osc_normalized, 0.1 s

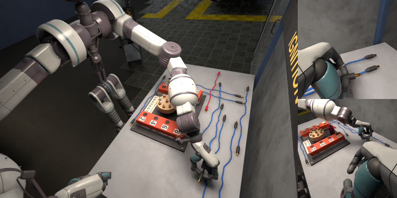R 465 -570 248, -49 34 -80, 74 64 -18, 6, tips 24 39 133, 26 77 135, 8 54 93. L 807 -325 51, -1 -44 -90, -100 4 -1, 0, tips 24 -44 132, 27 -72 135, 8 -56 78. Base. Camera 799 -596 807, -43 57 -70, 87 48 -14

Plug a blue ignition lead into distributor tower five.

[0.000, 0.000, 0.000, 0.000, 0.000, 0.000, 0.90, 0.000, 0.000, 0.000, 0.000, 0.000, 0.000, 0.000, 0.000, 0.000, -0.021, 0.036, 0.148, 0.039, -0.003, -0.057, 1.00, 0.005, -0.013, -0.018, 0.007, 0.019, -0.018, 0.000, 0.000, 0.000, 0.000, 0.000, 0.000]
